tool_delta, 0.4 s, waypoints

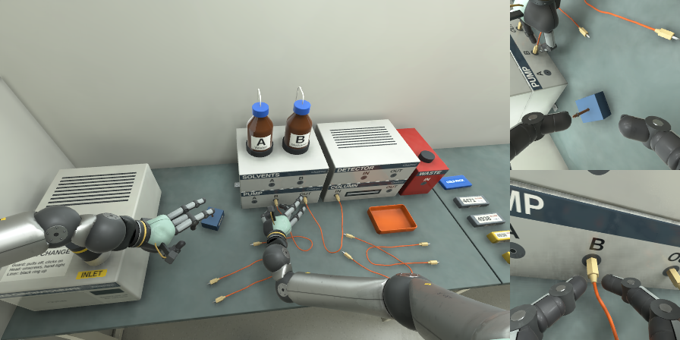R 82 750 481, 9 35 93, 94 -34 3, 13, tips 0 -17 144, 23 94 136, 0 14 145, -23 93 137. L -182 627 311, 51 78 36, -57 62 -54, 40, tips 0 30 129, 23 -102 129, 0 -28 130, -23 -103 129. Base. Camera 799, 0 75 66, 100 0 0

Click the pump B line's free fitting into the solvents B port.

R509515457502500500524t500489501i500509493m500513501r500510492 L531468586466487444501t500501501i500501501m500500500r500501501 B500500500
